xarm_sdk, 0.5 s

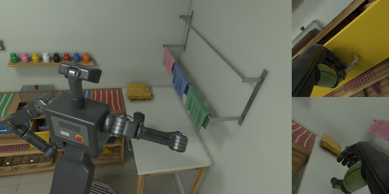R 399 -195 312, 54 20 -82, 77 29 58, 39, tips 15 20 124, 21 74 125, 4 74 125, -13 75 121, -27 76 109. L 189 329 66, 40 22 -89, -78 -41 -46, 5, tips 15 -43 123, 20 -62 124, 4 -62 125, -13 -61 122, -28 -61 109. Base. Camera -683 -506 1383, 78 18 -60, 30 -95 10
right.set_servo_cartesian([399.4, -195.2, 312.4, 144.8, 0.1, 110.3])
right.set_gripper_position(346)
right.move_thumb(15.2, 20.0, 123.9)
right.move_index(21.4, 74.0, 125.2)
right.move_middle(3.5, 74.1, 125.4)
right.move_ring(-12.5, 74.7, 121.4)
right.move_little(-27.0, 76.3, 109.3)
left.set_servo_cartesian([188.9, 328.5, 66.3, -152.5, 0.5, -61.9])
left.set_gripper_position(41)
left.move_thumb(15.3, -42.5, 123.2)
left.move_index(20.2, -62.1, 124.3)
left.move_middle(3.7, -62.1, 124.5)
left.move_ring(-12.6, -61.4, 121.7)
left.move_little(-27.5, -61.0, 109.4)
base.move(0.0, 0.0, 0.0)

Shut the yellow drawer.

right.set_servo_cartesian([399.5, -195.1, 312.4, 144.9, 0.1, 110.3])
right.set_gripper_position(347)
right.move_thumb(15.5, 20.4, 123.9)
right.move_index(21.3, 73.7, 125.2)
right.move_middle(3.6, 73.7, 125.3)
right.move_ring(-12.5, 74.8, 121.4)
right.move_little(-27.1, 76.0, 109.3)
left.set_servo_cartesian([227.7, 349.5, 66.7, -152.5, 0.4, -61.8])
left.set_gripper_position(0)
left.move_thumb(18.4, -65.7, 112.1)
left.move_index(20.0, -51.2, 120.7)
left.move_middle(4.0, -56.0, 122.1)
left.move_ring(-11.7, -56.7, 119.9)
left.move_little(-27.6, -61.1, 109.4)
